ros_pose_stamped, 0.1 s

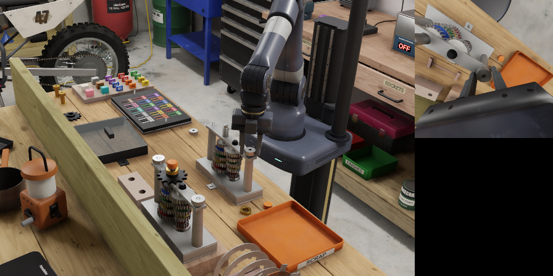R 425 182 172, 0 0 -100, -63 78 0, 35. Base. Camera 1420 1095 959, -59 -65 -49, -75 66 3
pose: {position: {x: 0.4248, y: 0.1818, z: 0.1717}, orientation: {x: 0.335, y: -0.942, z: -0.001, w: 0.001}}
gripper: {position: 0.0351}
base: {forward: 0.0000, left: 0.0000, turn_left: 0.000}

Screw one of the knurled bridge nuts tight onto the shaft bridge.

pose: {position: {x: 0.4249, y: 0.1818, z: 0.1710}, orientation: {x: 0.336, y: -0.942, z: -0.001, w: 0.001}}
gripper: {position: 0.0456}
base: {forward: -0.0001, left: -0.0001, turn_left: 0.000}
